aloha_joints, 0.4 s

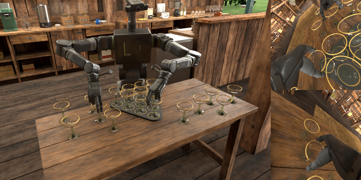R joints 105 53 -111 101 -118 49 -126, 573 -247 842, -1 1 -100, 99 13 0, 96, tips 16 -12 123, 24 106 124, 6 106 125, -10 40 66, -21 39 60. L joints 80 34 -73 88 75 -58 0, 584 79 854, 3 0 -100, -64 77 -2, 80, tips 15 -1 126, 23 -95 126, 6 -95 126, -10 -43 56, -22 -42 51. Torso joints 218. Base. Camera 1598 -119 1423, -90 8 -43, 9 100 -2
[1.400, 0.596, -1.283, 1.530, 1.301, -1.014, 0.006, 0.83, 0.015, -0.001, 0.126, 0.023, -0.095, 0.126, 0.006, -0.095, 0.126, -0.010, -0.043, 0.056, -0.022, -0.042, 0.051, 1.828, 0.924, -1.935, 1.756, -2.053, 0.852, -2.199, 1.00, 0.016, -0.012, 0.123, 0.024, 0.106, 0.124, 0.006, 0.106, 0.125, -0.010, 0.040, 0.066, -0.021, 0.039, 0.060, 0.218, 0.000, 0.000, 0.000]

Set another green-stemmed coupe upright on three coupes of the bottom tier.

[1.397, 0.597, -1.284, 1.530, 1.299, -1.013, 0.006, 0.81, 0.015, 0.001, 0.126, 0.023, -0.096, 0.126, 0.006, -0.096, 0.126, -0.011, -0.043, 0.055, -0.022, -0.042, 0.051, 1.830, 0.922, -1.937, 1.757, -2.055, 0.854, -2.207, 0.78, 0.015, 0.004, 0.125, 0.024, 0.090, 0.125, 0.006, 0.093, 0.125, -0.010, 0.040, 0.066, -0.021, 0.039, 0.060, 0.218, 0.000, 0.000, 0.000]
